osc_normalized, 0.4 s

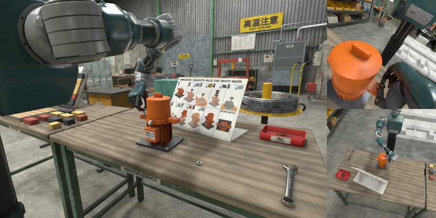R 479 29 989, 2 -21 -98, -99 -13 0, 5, tips 18 32 106, 18 60 108, 6 45 63, -10 43 56, -22 42 51. Base. Camera -159 -489 1190, 82 53 -23, 53 -85 -4

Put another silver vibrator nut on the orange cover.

[0.002, 0.008, -0.023, 0.000, 0.000, 0.000, 1.00, 0.000, 0.000, 0.000, 0.000, 0.000, 0.000, 0.000, 0.000, 0.000, 0.000, 0.000, 0.000, 0.000, 0.000, 0.000, 0.000, 0.000, 0.000]
